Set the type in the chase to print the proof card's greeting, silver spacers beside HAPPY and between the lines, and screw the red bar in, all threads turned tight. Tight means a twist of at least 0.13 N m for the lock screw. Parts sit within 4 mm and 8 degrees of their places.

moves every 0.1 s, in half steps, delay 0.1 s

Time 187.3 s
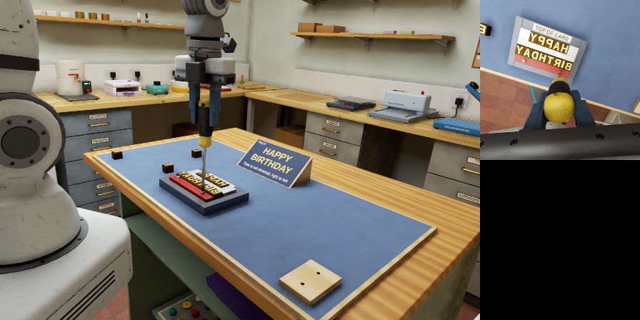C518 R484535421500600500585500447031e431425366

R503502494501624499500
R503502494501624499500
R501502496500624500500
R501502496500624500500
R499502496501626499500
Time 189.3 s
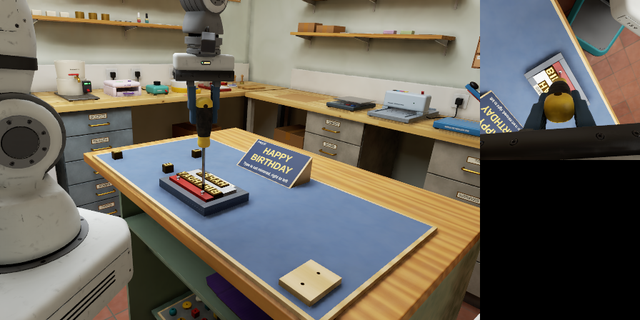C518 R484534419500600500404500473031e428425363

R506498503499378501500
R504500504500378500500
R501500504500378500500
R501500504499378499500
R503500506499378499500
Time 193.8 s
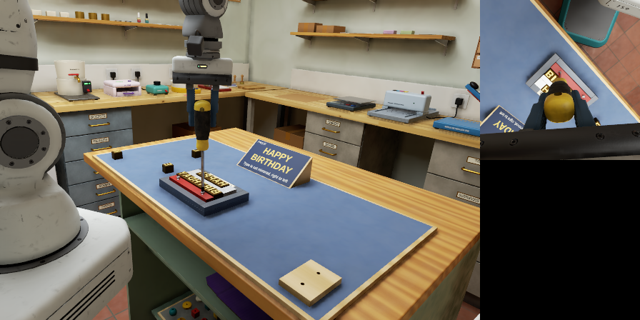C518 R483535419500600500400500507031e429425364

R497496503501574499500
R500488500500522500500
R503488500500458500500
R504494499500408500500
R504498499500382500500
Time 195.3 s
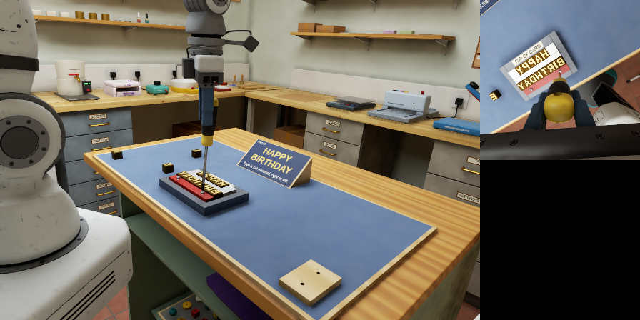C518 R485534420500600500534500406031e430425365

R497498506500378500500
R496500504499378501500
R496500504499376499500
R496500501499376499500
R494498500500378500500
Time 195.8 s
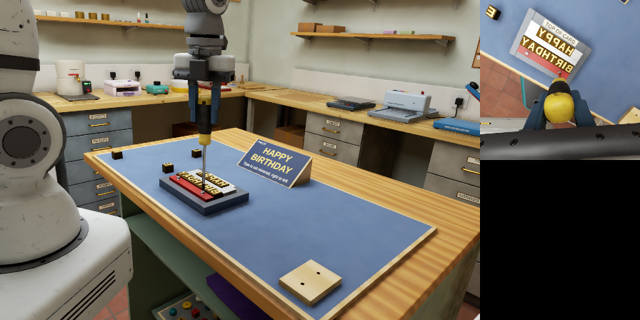C518 R484534422500600500599500489031e430425365

R496498499499378501500
R496500499500378500500
R496500496500378500500
R496500496499386499500
R497506497499428499500
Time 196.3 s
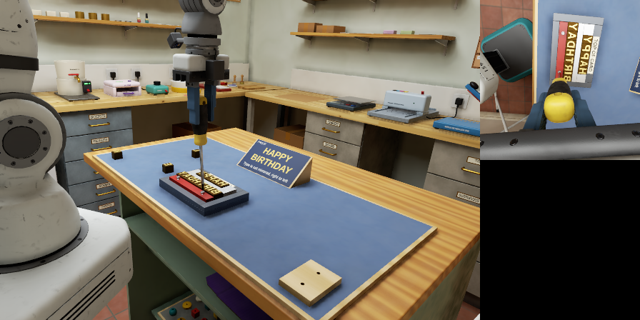C518 R483534421500600500555500584031e429425364

R500512500500472500500
R500510500
hold
R500502500
hold
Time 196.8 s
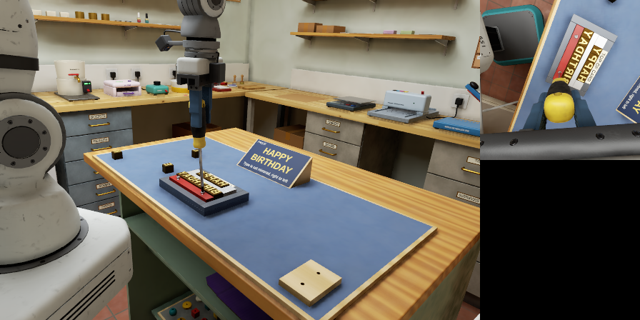C518 R482535421500600500535500594031e430425365

R501502501500508500500
R503502503500550500500
R503502503501594499500
R506502503501618499500
R506502503501624499500
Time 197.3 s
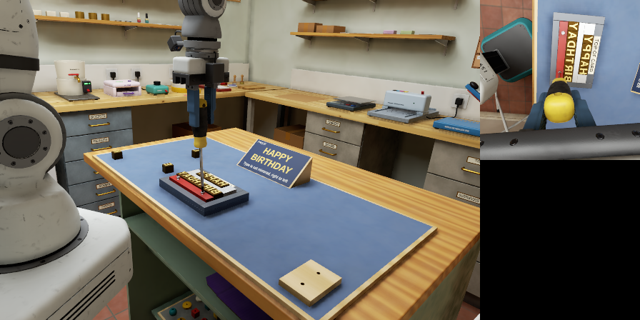C518 R483535421500600500563500577031e430425365

R507502501501624499500
R506502500501624499500
R506502500501626499500
R507502499501626499500
R506502497500624500500
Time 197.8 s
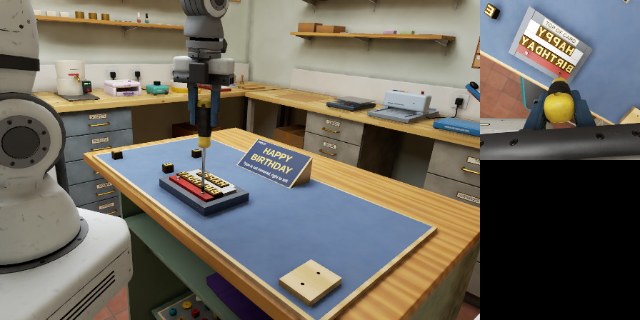C518 R484535421500600500595500467031e431425366

R504502496501624499500
R503502494501624499500
R501502496501624499500
R501502496500624500500
R501502496501624499500
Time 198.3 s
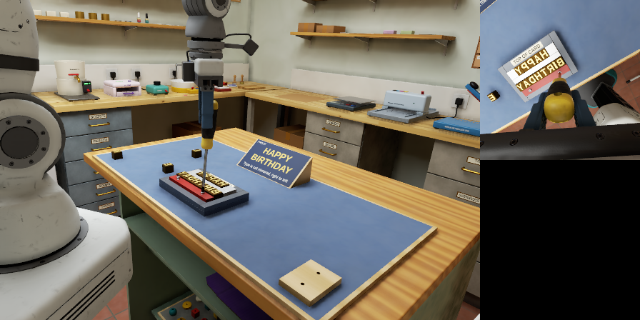C518 R485535420500600500524500403031e431425365

R499502496501624499500
R499502496501624499500
R497502497501624499500
R496502499501624499500
R496502499501624499500
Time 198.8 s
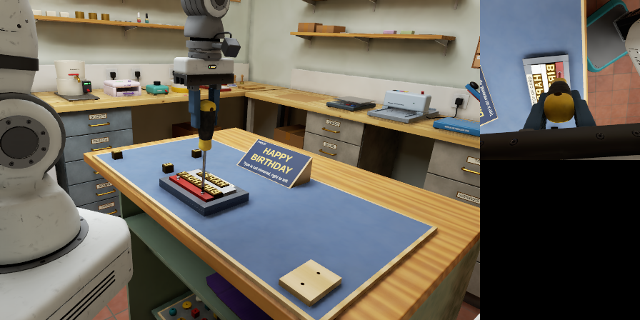C518 R484535419500600500417500444031e430425365

R497502500501624499500
R496502501501624499500
R496502501501616499500
R499496501501574499500
R500488500500522500500
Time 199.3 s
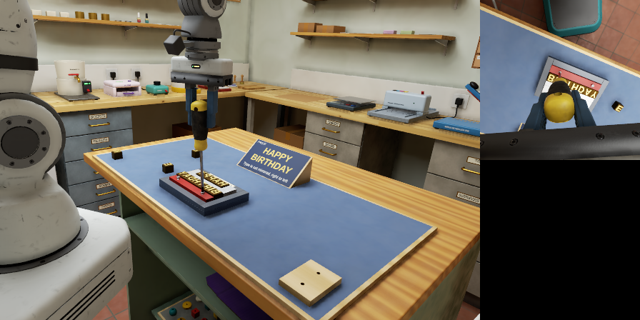C518 R483535419500600500407500537031e429425364

R503488500500458500500
R504494499501408499500
R504498499499382499500
R506500500499378499500
R504500501499378501500
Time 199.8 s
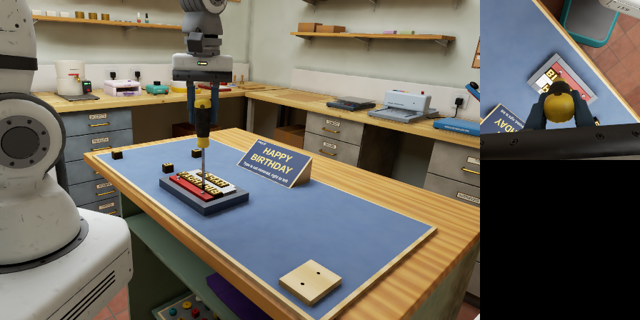C518 R484534419501600500401501484031e428425363

R504500501499378501500
R506498503500378500500
R504498504500378500500
R501500504499378499500
R501500504499378499500
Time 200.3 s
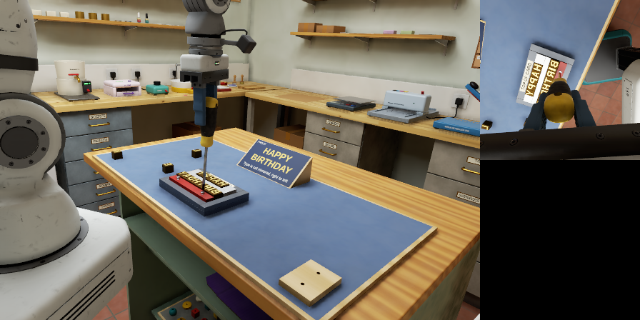C518 R485534420500600500459500409031e429425364

R500500506499378501500
R500498506499378501500
R499500504500378500500
R496500504500378500500
R494498503499378499500
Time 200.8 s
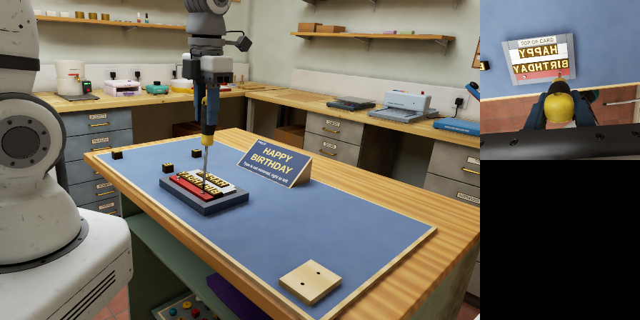C518 R485534421500600500571500430031e430425365

R496498501499378499500
R496500501500378500500
R494500500500378500500
R496500499499378499500
R496498499499378499500
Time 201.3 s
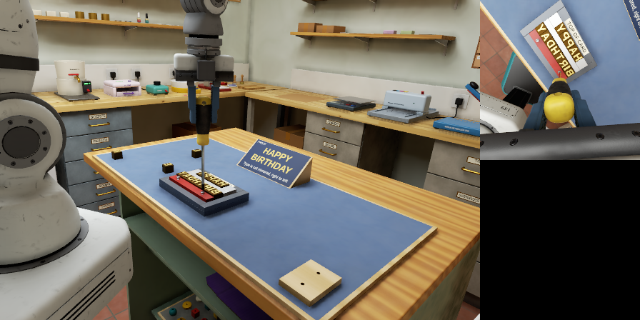C518 R483534422500600500598500522031e430425365

R496498499499376501500
R497500497499384501500
R497506497500428500500
R499512499500472500500
R500510500
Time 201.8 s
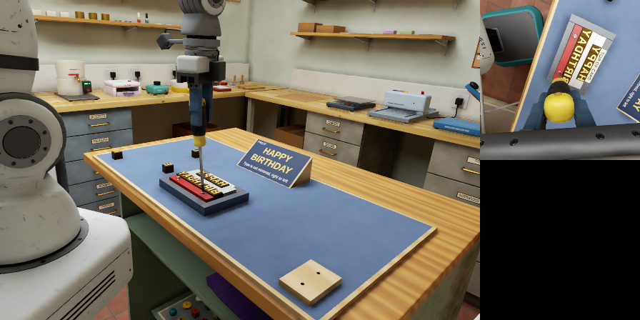C518 R482535421500600500536500593031e429425364

hold
hold
hold
R501502501501550499500
R503502503501600499500
R506502503501622499500
